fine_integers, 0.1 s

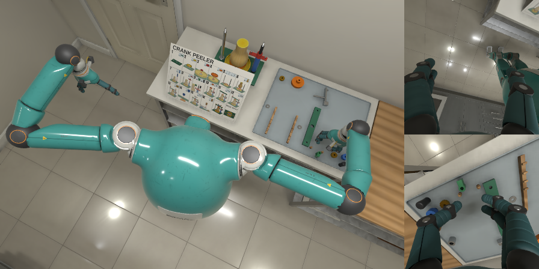R 207 -621 99, 1 1 -100, 59 80 1, 36, tips 0 -27 145, 12 26 147, -12 26 147. L 231 430 278, 0 0 -100, 0 -100 0, 126, tips 0 75 145, 12 -74 147, -12 -74 147. Base. Camera -160 -81 1131, 30 5 -95, 16 -99 0
20709,-62092,9873,9806,29806,226,3559,0,-2674,14529,1151,2593,14658,-1151,2596,14675,23142,43016,27810,31409,3,-3,12610,0,7514,14544,1151,-7404,14655,-1151,-7405,14655,0,0,0

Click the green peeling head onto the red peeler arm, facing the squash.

19230,-63019,8973,10839,29441,224,3592,0,-2704,14536,1151,2584,14664,-1152,2632,14683,23176,43019,27765,31411,1,-27,12610,0,7514,14544,1152,-7404,14655,-1152,-7404,14655,2,3,4
